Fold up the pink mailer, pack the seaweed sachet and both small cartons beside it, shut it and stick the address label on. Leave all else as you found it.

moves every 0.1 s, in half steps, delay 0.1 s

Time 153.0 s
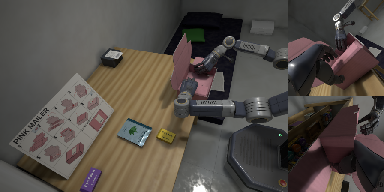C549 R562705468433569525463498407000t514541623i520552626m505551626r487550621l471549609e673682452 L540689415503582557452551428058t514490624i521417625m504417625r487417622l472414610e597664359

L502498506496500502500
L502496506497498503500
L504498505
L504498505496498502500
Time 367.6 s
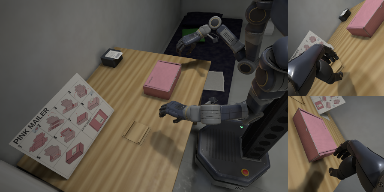C549 R540679483467594508409470471039t515520624i521574625m504574626r488575622l473577609e628684450 L511679367467594508567530432040t515480624i521426625m504425625r488425621l473423609e597682370

B499497572
L502500500 B499497569
B499498563
B499498555
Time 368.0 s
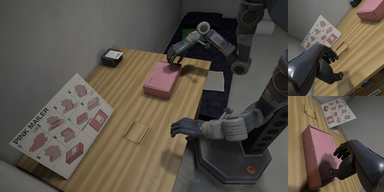C549 R524679464466594501417470452039t515520624i521574625m504574626r488575622l473577609e617684451 L521679344466594501580530448040t515480624i521426625m504425625r488425621l473423609e605682366

B500498545
B500499533
B500500519
hold
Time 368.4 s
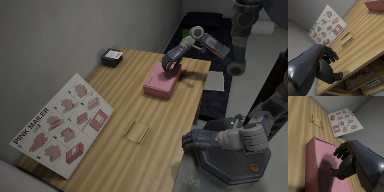C549 R518679451466594496424470442039t515520624i521574625m504574626r488575622l473577609e611684449 L530679332466594497586530459040t515480624i521426625m504425625r488425621l473423609e611682364

hold
hold
hold
hold
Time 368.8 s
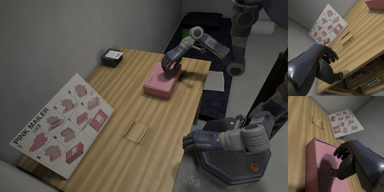C549 R517679451466594496424470442039t515520624i521574625m504574626r488575622l473577609e610684449 L530679331466594496586530459040t515480624i521426625m504425625r488425621l473423609e611682364

R467496528495512506500t500502500i500498500m500497500r500497500l500498500
R433494559491524511500t500505500i500495500m500494500r500494500l500496500
R422496572489528511500l500496500
R420496571489528511500t500504500i500495500m500496500r500496500l500496500
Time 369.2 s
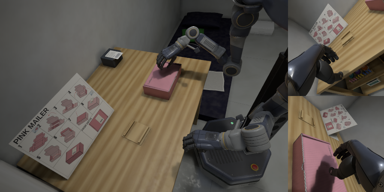C549 R507678459461592496420464452033t515523624i521571625m504570626r488571622l473574609e605684450 L530679331466594496586530459040t515480624i521426625m504425625r488425621l473423609e611682364

R422494570489528513500t500501500i500499500m500499500l500496500
R422492570489530513500t500507498i500496499m500497499
R422492568489530513500t500502500i500499500m500499500
R422494568489530513500t500508498i500495499m500497499
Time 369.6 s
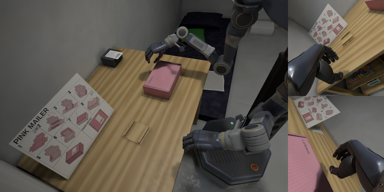C549 R489677474453588497415454474024t515528623i521567625m504567625r488568622l473570609e594684454 L530679331466594496586530459040t515480624i521426625m504425625r488425621l473423609e611682364

R422494570489530513500t500498501i500501501m500501500
R422494570490528513500
R422494568490528513500
R422494568489530513500
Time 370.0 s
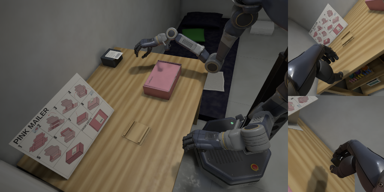C549 R471676490445584500417445497025t515527624i521567626m504567625r488568622l473570609e582681458 L530679331466594496586530459040t515480624i521426625m504425625r488425621l473423609e611682364

R422494568489530513500
R423496562492528515500
R434514547500518522500
R450534531507508527500
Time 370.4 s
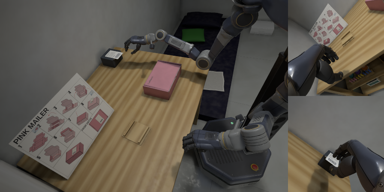C549 R453676504437577506424437517026t515527624i521568626m504568625r488568622l473570609e570677461 L530679331466594496586530459040t515480624i521426625m504425625r488425621l473423609e611682364

R468540521509504523500
R478534514510502517500e495496511
R481530510508500515500e486492500
R483526508506502515500e482490498
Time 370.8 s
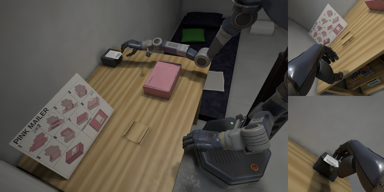C549 R445684509426566511435425514026t515527624i521568626m504568625r488568622l473570609e568675465 L530679331466594496586530459040t515480624i521426625m504425625r488425621l473423609e611682364

R491514505505502511500e488494499
hold
R502496500
hold
